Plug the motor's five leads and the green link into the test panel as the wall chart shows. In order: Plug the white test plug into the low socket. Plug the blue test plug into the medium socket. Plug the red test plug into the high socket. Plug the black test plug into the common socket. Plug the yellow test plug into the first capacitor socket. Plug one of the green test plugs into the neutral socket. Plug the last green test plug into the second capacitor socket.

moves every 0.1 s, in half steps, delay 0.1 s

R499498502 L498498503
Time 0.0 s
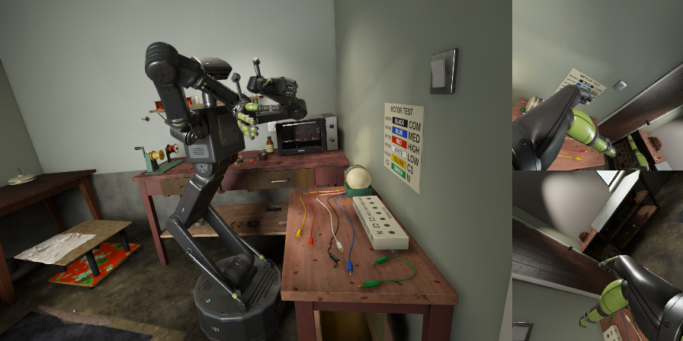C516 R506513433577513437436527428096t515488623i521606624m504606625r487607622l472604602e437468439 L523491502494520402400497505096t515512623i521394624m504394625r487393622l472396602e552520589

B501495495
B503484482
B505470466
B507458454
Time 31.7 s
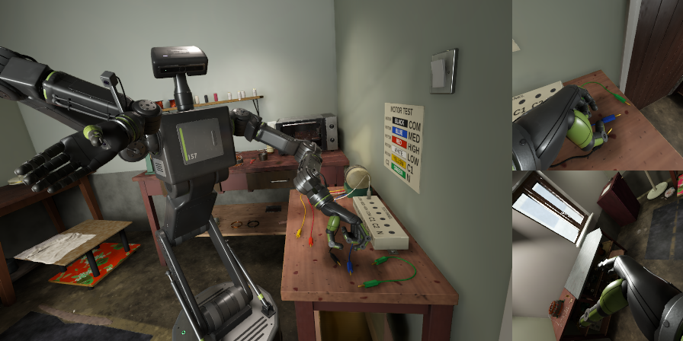C516 R422512346525513404406527479096t515488623i521606624m504606625r487607622l472604602e369470390 L548606392487587452405502530012t517472606i518434608m506457574r490459566l479461559e545560498

hold
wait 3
L502498504
hold
hold
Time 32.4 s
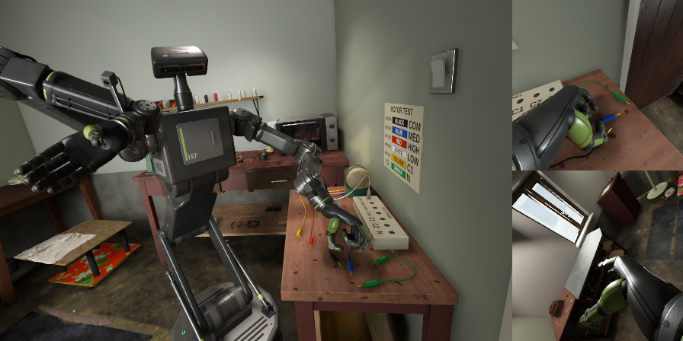C516 R422512346525513404406527479096t515488623i521606624m504606625r487607622l472604602e369470390 L548606392487587452405502530012t517472606i518434608m506457574r490459566l479461559e545561498

L501498503
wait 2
L499502494
L499508487
L501516481
L500522478
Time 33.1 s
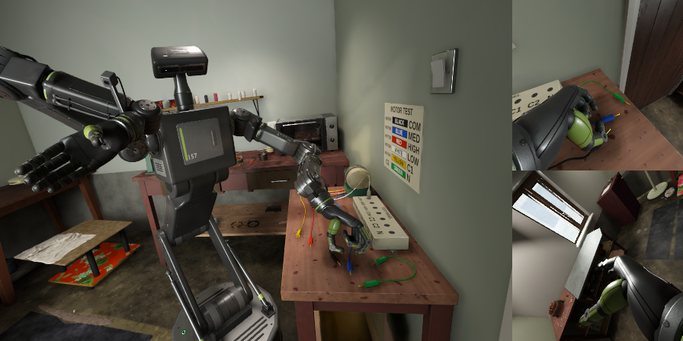C516 R422512346525513404406527479096t515488623i521606624m504606625r487607622l472604602e369470390 L548608391487587452405502530012t517472606i518434608m506457574r490459566l479461559e544561497

L501524484
L499520490e493504488
L499514497e497500493
L499506502
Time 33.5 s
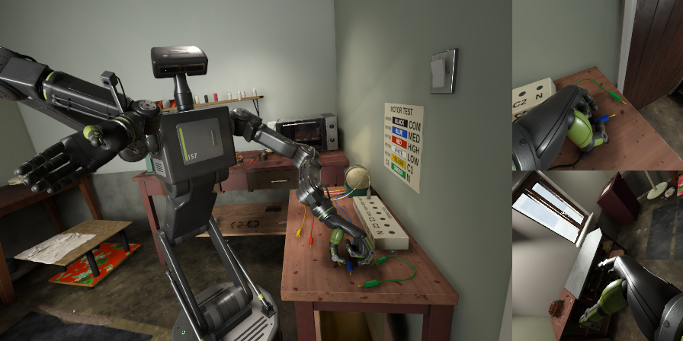C516 R422512346525513404406527479096t515488623i521606624m504606625r487607622l472604602e369470390 L549613387487587452405502530012t517472606i518434608m506457574r490459566l479461559e542563493

L498502503
L497502505
L495502504
hold
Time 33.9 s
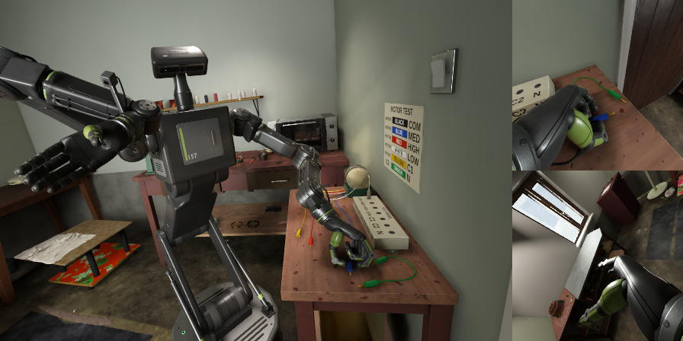C516 R422512346525513404406527479096t515488623i521606624m504606625r487607622l472604602e369470390 L548614387487587452405502530011t518472606i518434608m506457574r490459566l479461559e542563493

hold
Lt499500501
L501500503
L502500501
L503502502
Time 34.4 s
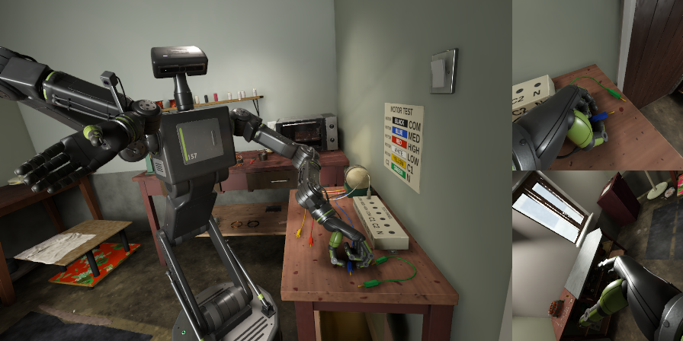C516 R422512346525513404406527479096t515488623i521606624m504606625r487607622l472604602e369470390 L548614387487587452405502530011t518472607i518434608m506457574r490459566l479461559e542564493

L502504501
Lt499500500
hold
hold
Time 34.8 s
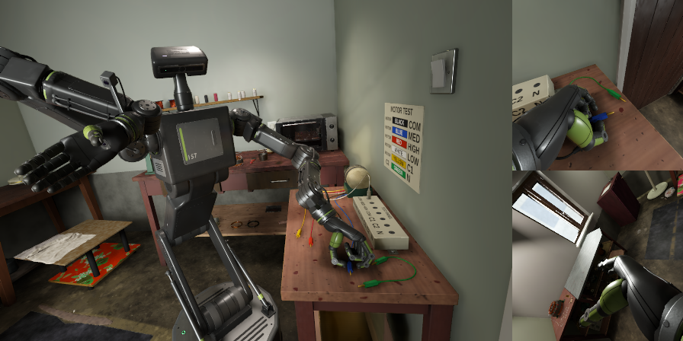C516 R422512346525513404406528479096t515488623i521606624m504606625r487607622l472604602e369470390 L548614387486587452405502530011t518471607i518434608m506457574r490459566l479461559e541564493

L502502504499500504500t499495500i500505500
L501502503500500507500
Li500505500
L501500503502500501500i501505500
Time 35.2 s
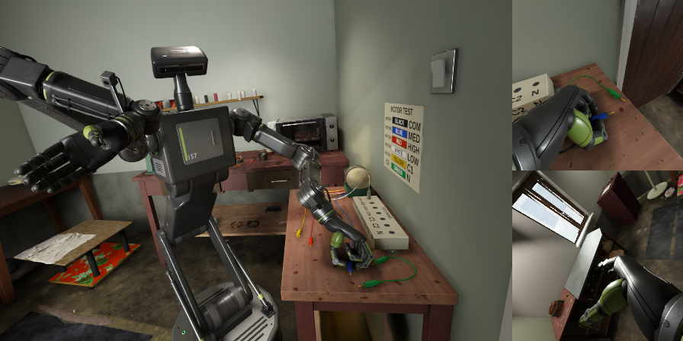C516 R422512346525513404406527479096t515488623i521606624m504606625r487607622l472604602e369470390 L548615387484586452405499530006t518468606i518437608m506457574r490459566l479461559e542563493

Li501505500
Lt500499500i501505500
Lt500502500i500501500
Lt500499499i500502499m500500499r500500499
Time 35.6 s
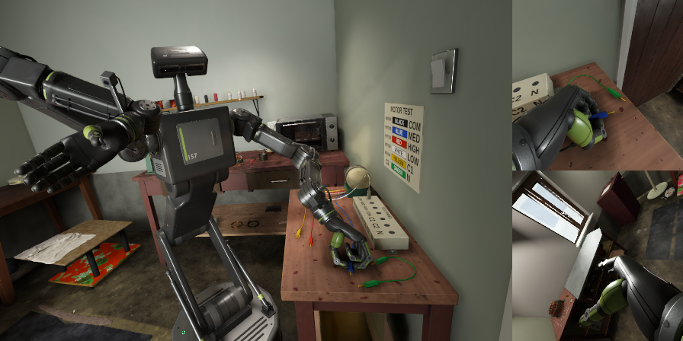C516 R422512346525513404406527479096t515488623i521606624m504606625r487607622l472604602e369470390 L548615387483587453405498530002t518466606i519442608m506457574r490459566l479461559e542563493

Lt500497498i501504497m500500497r500500497l500500497
Lt500498498i500502498
L501498503t500498499i500502499m500500497r500500497
Lm500500497r500500497l500499498
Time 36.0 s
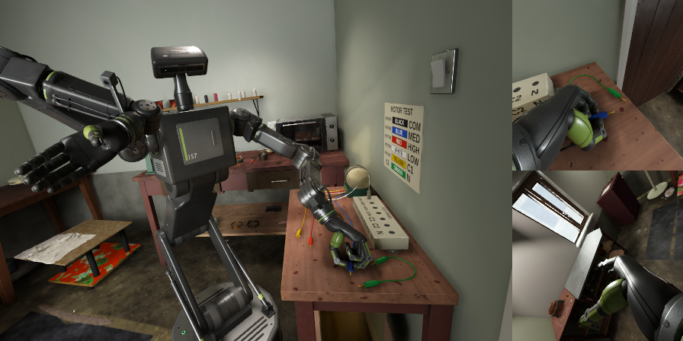C516 R422512346525513404406527479096t515488623i521606624m504606625r487607622l472604602e369470390 L548615387483587453405498530001t518466606i519443607m506457572r490459563l479461557e542563493

hold
L501490503m500499498r500499498
L502478504
L509460516502502497500
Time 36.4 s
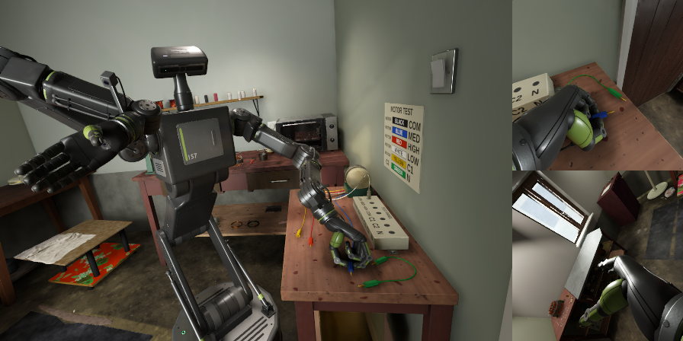C516 R422512346525513404406527479096t515488623i521606624m504606625r487607622l472604602e369470390 L548614387483587453405498530001t518466606i518443608m507456569r490459561l478460555e542563493

L518444531508506491500
L532438553520512484500e538450530
L543440572531518475500e541440537
L551450586538522468500t499498499i500503499e536442543
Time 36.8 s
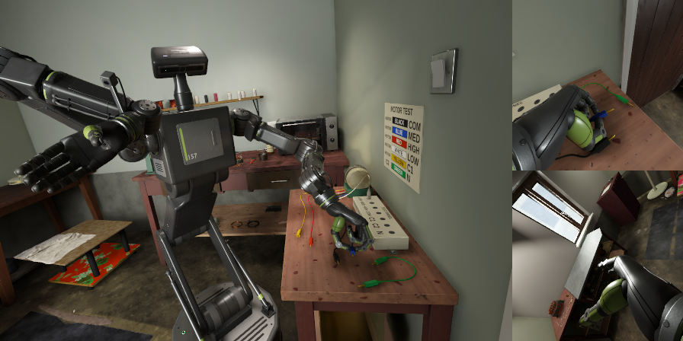C516 R422512346525513404406527479096t515488623i521606624m504606625r487607622l472604602e369470390 L552604394487591460406502534001t518466606i518443608m507456568r490459560l478460555e547557497

L551460589539522466500i501504499m500500499l500500499e531444547
L552468588539522466500t500497499i501504498m500500498r500500499l500500498
L552472588539522466500i501504498r500499498
L552478588539522466500t500498499i500503498
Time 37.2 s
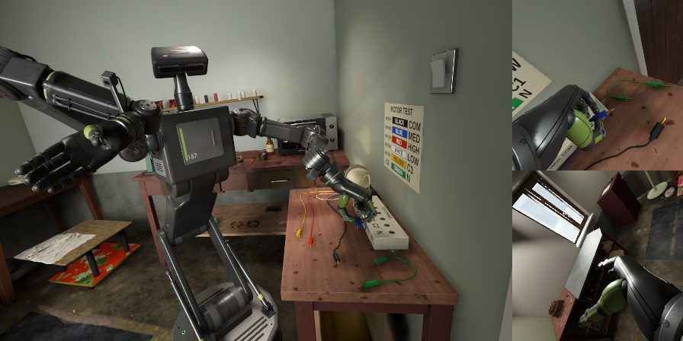C516 R422512346525513404406527479096t515488623i521606624m504606625r487607622l472604602e369470390 L565596414507599488415513551001t518466606i519443608m507456567r490459560l478460554e554545508

L552482588539524466500i500502499r499500500l501500500
L551486586541524467500m500500501r500501501l501500501
L549488585541522467500e504474548
L550490581540522464500r500500501e502474547
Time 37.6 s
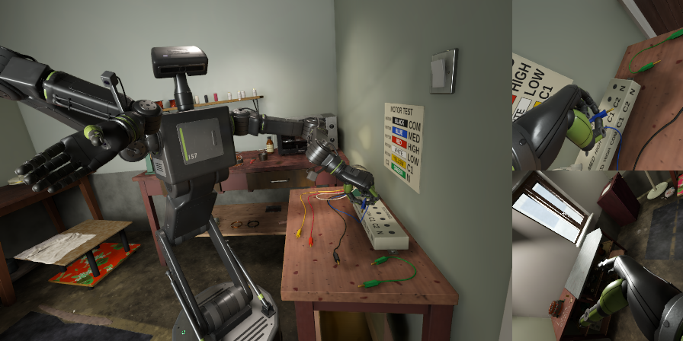C516 R422512346525513404406527479096t515488623i521606624m504606625r487607622l472604602e369470390 L577592433532594513429514569001t518466606i518443608m507456566r490458559l479460554e556538519

L549494578540522464500e500480548
L545500573537522467500e496488543
L541504565534520470500e495492537
L533508551529516474500
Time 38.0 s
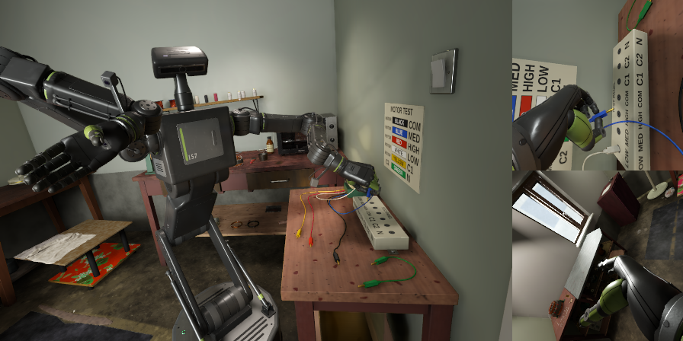C516 R422512346525513404406527479096t515488623i521606624m504606625r487607622l472604602e369470390 L589590451558575531445508583001t518466606i518443608m507456567r490458560l479460554e556534530

L525512538523512479500
L518514524515508488500
L510514514506504494500
L504510505
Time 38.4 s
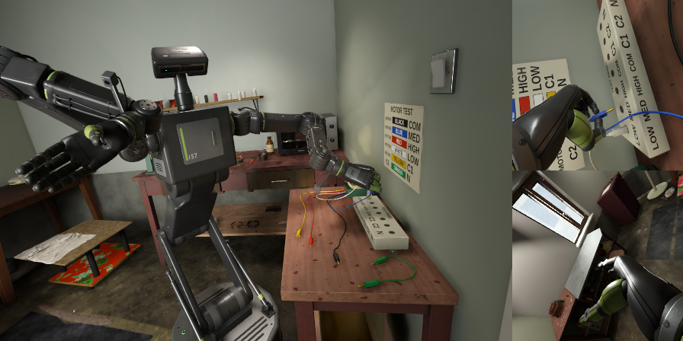C516 R423512346525513404406527479096t515488623i521606624m504606625r487607622l472604602e369470390 L595592460572560536455500589001t518466606i518443608m507456567r490458560l479460554e555534534

L501504503
hold
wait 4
L496498499
hold
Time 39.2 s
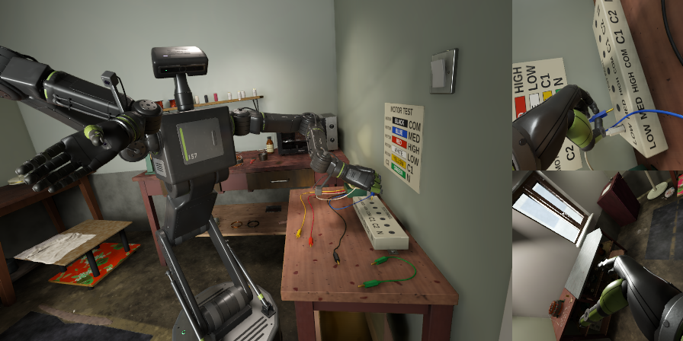C516 R422512346525513404406527479096t515488623i521606624m504606625r487607622l472604602e369470390 L596594460572559536455500589001t518466606i518443608m507456567r490458560l479460554e555534535

hold
hold
L499502502
L499504502
L499506502
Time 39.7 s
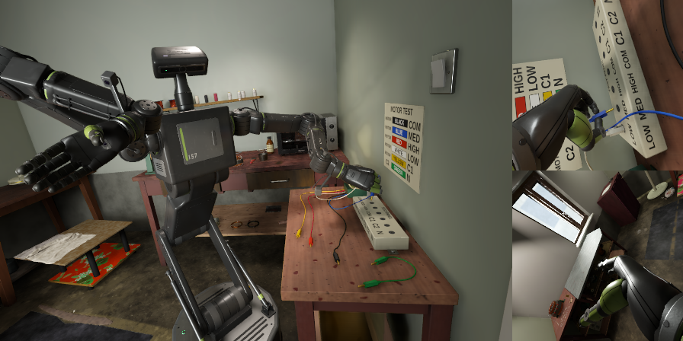C516 R422512346525513404406527479096t515488623i521606624m504606625r487607622l472604602e369470390 L596594460572559536455500589001t518466606i518443608m507456567r490458560l479460554e555535535

L499506502
L499506502
L499506502
L499506502
